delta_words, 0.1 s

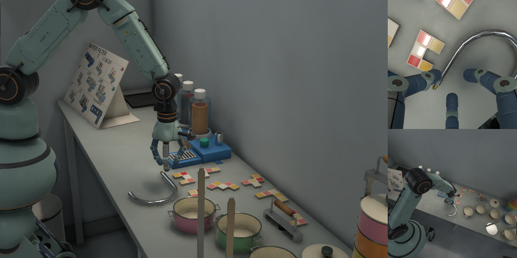R -78 701 1378, 0 100 0, -89 0 -46, 36, tips 0 -26 147, 23 13 147, -23 13 147. Base. Camera 777, 0 39 92, 100 -1 0

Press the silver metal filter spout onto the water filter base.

R down 7 away 1 tipaway 0t500500500i500500500m500500500 B500500500
